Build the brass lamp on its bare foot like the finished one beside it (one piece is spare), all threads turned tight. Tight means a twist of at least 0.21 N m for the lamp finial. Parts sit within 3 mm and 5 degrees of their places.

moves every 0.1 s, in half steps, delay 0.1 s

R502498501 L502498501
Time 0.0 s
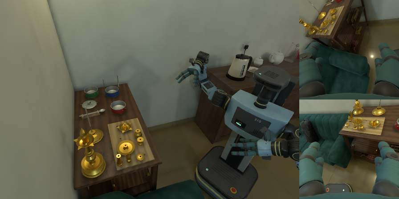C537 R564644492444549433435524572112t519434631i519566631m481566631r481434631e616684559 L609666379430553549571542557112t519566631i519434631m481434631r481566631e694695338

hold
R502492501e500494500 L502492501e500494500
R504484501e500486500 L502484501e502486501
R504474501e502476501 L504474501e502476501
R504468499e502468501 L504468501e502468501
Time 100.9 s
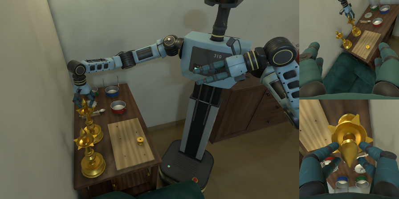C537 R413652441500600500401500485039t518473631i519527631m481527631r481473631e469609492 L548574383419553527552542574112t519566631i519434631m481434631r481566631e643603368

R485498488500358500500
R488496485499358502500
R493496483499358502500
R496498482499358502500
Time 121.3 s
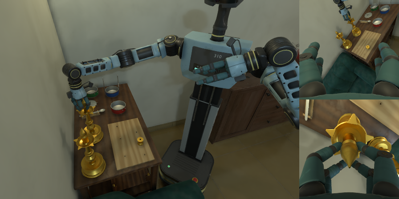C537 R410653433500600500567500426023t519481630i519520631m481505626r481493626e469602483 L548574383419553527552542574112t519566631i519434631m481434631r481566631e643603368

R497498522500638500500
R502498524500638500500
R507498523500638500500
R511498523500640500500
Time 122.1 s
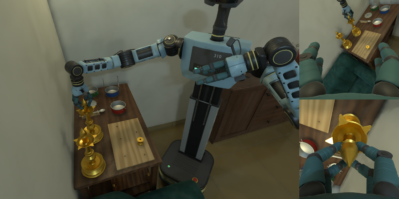C537 R411653440500600500411500455023t519481630i519520631m481505626r481493626e469606491 L548574383419553527552542574112t519566631i519434631m481434631r481566631e643603368

R526498505500638500500
R520498503500610500500
R515498501500562500500
R508496503500524500500
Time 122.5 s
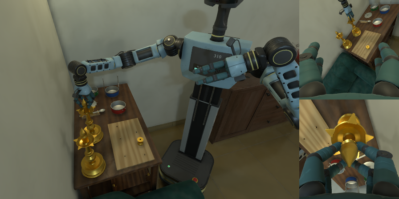C537 R414653441500600500402500522023t519481630i519520631m481505626r481493626e470609494 L548574383419553527552542574112t519566631i519434631m481434631r481566631e642603368

hold
hold
hold
Rt500521491i501467483m500483490r500517490
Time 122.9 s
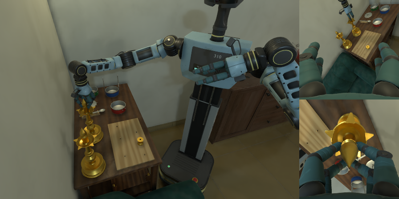C537 R415653441500600500403500524023t519481630i519520631m481505626r481493626e470609494 L548574383419553527552542574112t519566631i519434631m481434631r481566631e643603367

R504498501500506500500t500527486i501459474m500475482r500526483
R509500499500538500500t500528486i501458473r500526482
R514502496500572500500t500528486i501457473m500475482r500526482
R517502493500596500500r500526482
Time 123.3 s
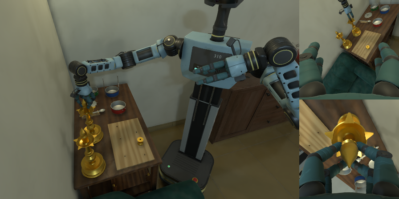C537 R415653441500600500407500536022t519481630i519519631m481504626r481494626e470610494 L549574383419553527552542574112t519566631i519434631m481434631r481566631e643603368

R516504491500600500500
R514506490500598500500
R512506489500596500500
R510506489500590500500e505508485
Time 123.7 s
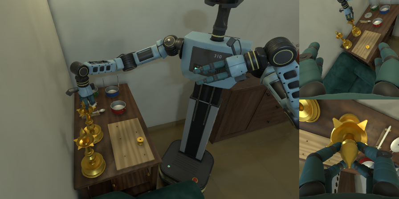C537 R418653439500600500451500587022t518481630i519519631m481504626r481494626e471613492 L549574383419553527552542574112t519566631i519434631m481434631r481566631e642603368

R508504488498586499500e503506484
R506504489499580497500
R503506491501572498500
R503504491501562498500
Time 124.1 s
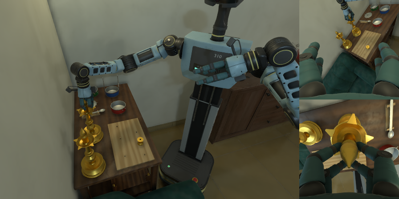C537 R418653436500600500498500600022t518481630i519519631m481504626r481494626e472614489 L549574383419553527552542574112t519566631i519434631m481434631r481566631e643603368

R503504492500552500500
R503504497500534500500
hold
hold
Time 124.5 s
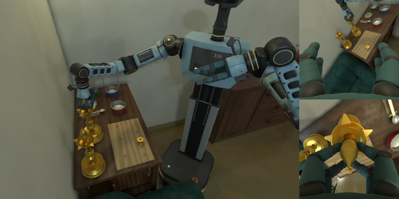C537 R418653435499600500521500598022t517481630i519519631m481504626r481494626e472614488 L549574383419553527552542574112t519566631i519434631m481434631r481566631e643603368

R504504501
R504504501499502497500
hold
hold
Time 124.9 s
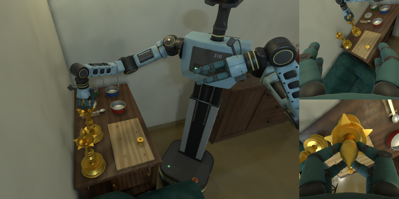C537 R418653435500600500521500598022t517481630i519519631m481504626r481494626e472614487 L549574383419553527552542574112t519566631i519434631m481434631r481566631e643603368

Rt501522491i500465482m500480487r500520487
Rt500508498i500487496m500493497r500507497
Rt500499500i500501500m500501500r500499500
Rt500497500i500503500m500503500r500497500
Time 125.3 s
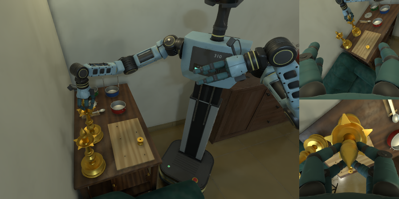C537 R418653435500600500521500598024t517480630i519520631m481505627r481493627e472614487 L549574383419553527552542574112t519566631i519434631m481434631r481566631e643603368

Rt501495500i500505500m500505500r500496500
R502502501t501485500i500514499m500521503r500481503
Ri500511500m500522504r500479504
Rt501493500m500520503r500481503
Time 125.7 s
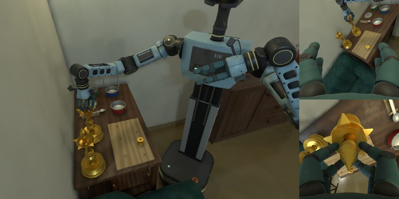C537 R418654435500600500522500598043t518470631i519529631m481516628r481483629e472615487 L548574383419553527552542574112t519566631i519434631m481434631r481566631e643603368

Ri500502500
Rm500506501r500494501
R504496501m500503501
R504488501499498502500
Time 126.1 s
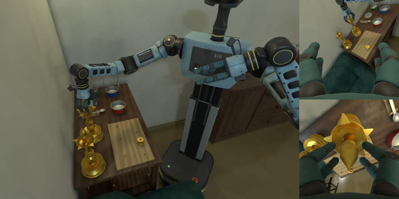C537 R418654435500600500522500598051t518466631i519533631m481531631r481469631e472615487 L549574383419553527552542574112t519566631i519434631m481434631r481566631e643603368

R503476503498494506500m500501500
R504452506497488509500m500501500r500499500
R506430506496482511500
R508412507495478515500
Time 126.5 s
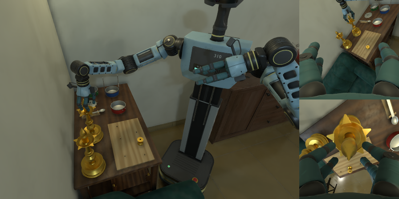C537 R418647436496600498516502599051t519466631i519533631m481533631r481467631e472614490 L548574383419553527552542574112t519566631i519434631m481434631r481566631e643603368

R513410511494474517500
R536430523493472519500e496494560
R559458537495470521500e501494600
R580482549497468522500e508484628
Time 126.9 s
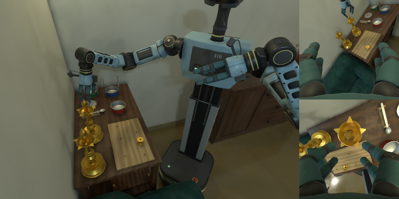C537 R421634438486599493501507600051t519466631i519533631m481533631r481467631e471612495 L548574383419553527552542574112t519566631i519434631m481434631r481566631e643603368

R591496555498468523500e518478631
R598502553498466523500e531490617
R599502551498466523500
R593502549499468521500
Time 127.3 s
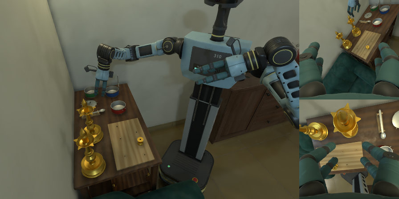C537 R437633447472595487480507598051t519466631i519533631m481533631r481467631e474610518 L549574383419553527552542574112t519566631i519434631m481434631r481566631e642603368

R580502549500472519500
R560502540499480515500
R541502529500488511500
R522502516501494504500
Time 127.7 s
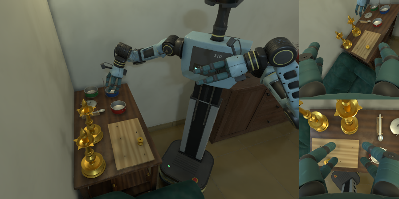C537 R450633454463591481463505593051t519466631i519533631m481533631r481467631e484620529 L549574383419553527552542574112t519566631i519434631m481434631r481566631e643603368

hold
hold
hold
hold
